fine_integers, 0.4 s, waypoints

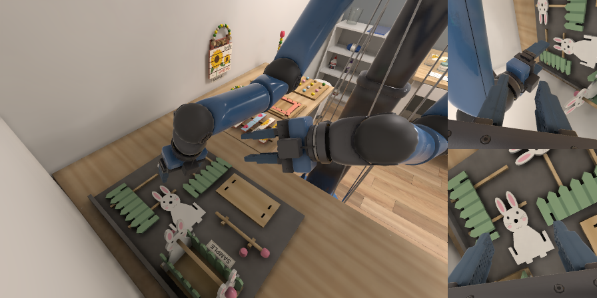R 645 -338 980, -4 -34 -94, -93 35 -9, 78. L 580 -173 1130, 15 -85 -50, 35 52 -78, 36. Base. Camera 877 -34 1438, -58 -40 -70, -61 79 5
64485,-33783,97997,16199,-23851,3869,7800,57974,-17278,112992,3432,24551,-13654,3635,0,0,0

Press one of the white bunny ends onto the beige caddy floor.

64506,-33766,88357,16194,-23855,3870,7800,58035,-17281,103354,3429,24559,-13657,3635,-7,16,2
